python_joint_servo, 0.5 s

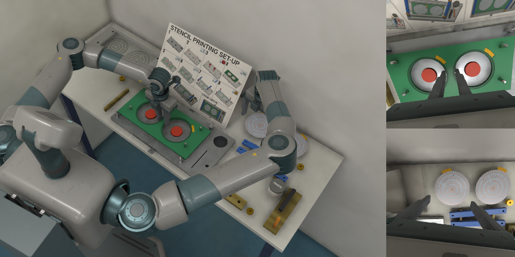R joints 100 43 -109 76 -81 79 -128, 711 -365 74, 1 0 -100, -36 -93 0, 128. L joints 89 16 -96 100 -92 84 -106, 564 -7 41, 1 0 -100, -19 -98 -1, 30. Torso joints 682. Base. Camera -203 -545 1339, 50 26 -83, 46 -89 0
right.servo_j([1.737, 0.746, -1.905, 1.329, -1.405, 1.380, -2.228])
right.gripper.move(0.128)
left.servo_j([1.559, 0.271, -1.676, 1.744, -1.614, 1.468, -1.856])
left.gripper.move(0.030)
torso.move(0.682)
base.move(0.000, 0.000, 0.000)

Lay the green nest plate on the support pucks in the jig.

right.servo_j([1.736, 0.745, -1.905, 1.327, -1.405, 1.380, -2.229])
left.servo_j([1.541, 0.270, -1.686, 1.739, -1.632, 1.456, -1.859])
left.gripper.move(0.021)
